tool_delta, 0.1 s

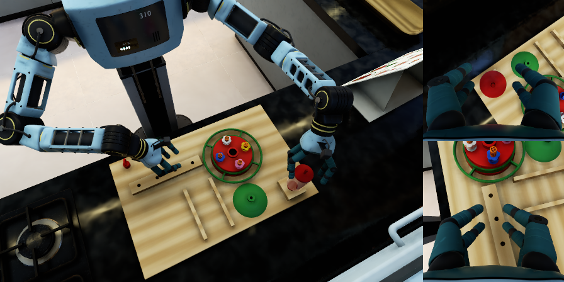R -120 786 332, 54 83 11, 20 0 -98, 32, tips 19 -24 131, 19 24 131, -19 24 131, -19 -24 131. L 277 698 257, -10 83 -55, -98 0 18, 71, tips 19 44 131, 19 -44 131, -19 -44 131, -19 44 131. Base. Camera 880, 1 89 46, 100 -1 0

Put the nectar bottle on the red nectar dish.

R500500500500500500501i500500500m500500499r500499500 L492500514500500500501t500500500i500500500m500500500r500500500 B500500500
